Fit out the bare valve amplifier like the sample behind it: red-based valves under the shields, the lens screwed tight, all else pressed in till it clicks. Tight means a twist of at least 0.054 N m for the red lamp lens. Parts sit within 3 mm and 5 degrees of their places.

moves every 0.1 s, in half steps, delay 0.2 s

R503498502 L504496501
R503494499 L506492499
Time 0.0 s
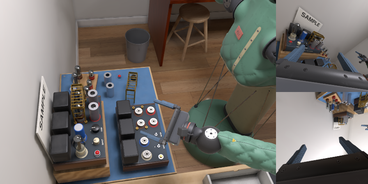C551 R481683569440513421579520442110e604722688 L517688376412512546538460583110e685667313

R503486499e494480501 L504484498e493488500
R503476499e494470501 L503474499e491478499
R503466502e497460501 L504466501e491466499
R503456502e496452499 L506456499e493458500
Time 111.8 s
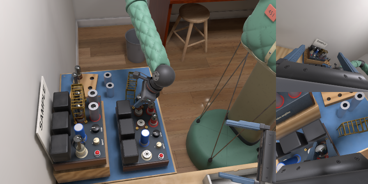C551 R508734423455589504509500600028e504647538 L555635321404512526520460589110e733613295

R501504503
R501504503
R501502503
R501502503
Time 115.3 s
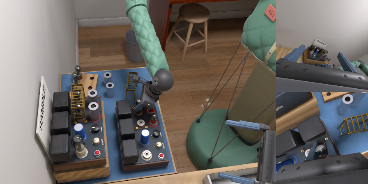C551 R508740423455589504510500600028e504650537 L555635321404512526520460589110e733613295

hold
hold
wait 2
R501484503
R501466503
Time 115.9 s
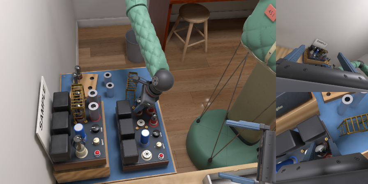C551 R508740423455589504510500600043e504650537 L555635321404512526520460589110e733613295

R499444502
R501432503
R499438504
R494448508498502499503
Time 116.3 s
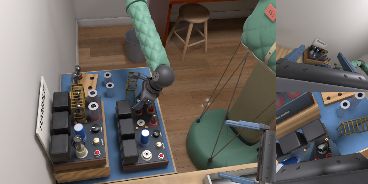C551 R508732423455589504510500600043e504647538 L555635321404512526520460589110e733613295

R474470524492510494500
R451484539485520490500
R430496556473526486500
R415502568462530484500
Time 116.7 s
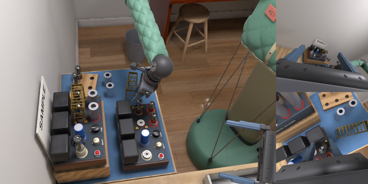C551 R504723426457590503515504599046e504642543 L555635321404512526520460589110e733613295

R403502574459534486500
R398500575460536492500e532518606
R399502574468538497500
R399502577479540498500
